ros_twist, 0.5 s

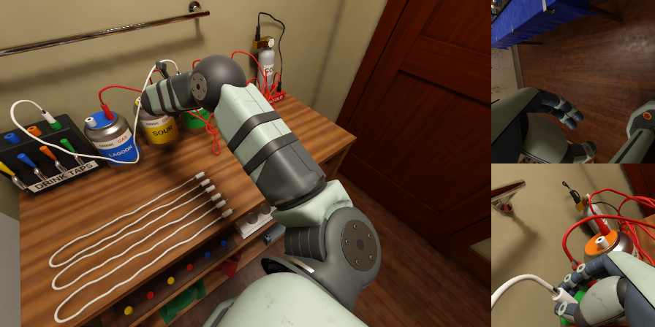R 705 -441 236, 96 -26 -13, -28 -94 -18, 10, tips 10 25 104, 19 46 106, 6 49 105, -8 36 46. L 127 451 243, -6 -59 -81, 76 -55 35, 27, tips 13 -20 104, 20 -59 105, 5 -59 106, -8 -34 55. Base. Head -51 50. Camera 103 -59 583, 41 -50 -77, -77 -64 0

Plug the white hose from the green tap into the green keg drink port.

right_twist: {linear: {x: -0.001, y: 0.000, z: -0.008}, angular: {x: 0.02, y: 0.02, z: 0.00}}
right_gripper: {position: 0.000}
right_thumb: {thumb_x: -0.001, thumb_y: 0.003, thumb_z: -0.002}
right_index: {index_x: 0.000, index_y: 0.000, index_z: 0.000}
right_middle: {middle_x: 0.000, middle_y: -0.003, middle_z: 0.000}
right_ring: {ring_x: 0.000, ring_y: 0.000, ring_z: 0.000}
left_twist: {linear: {x: 0.000, y: 0.000, z: 0.000}, angular: {x: 0.00, y: 0.00, z: 0.00}}
left_gripper: {position: 0.027}
left_thumb: {thumb_x: 0.000, thumb_y: 0.000, thumb_z: 0.000}
left_index: {index_x: 0.000, index_y: 0.000, index_z: 0.000}
left_middle: {middle_x: 0.000, middle_y: 0.000, middle_z: 0.000}
left_ring: {ring_x: 0.000, ring_y: 0.000, ring_z: 0.000}
cmd_vel: {linear: {x: 0.000, y: 0.000}, angular: {z: 0.000}}
head: {pan: 0.00, tilt: 0.00}
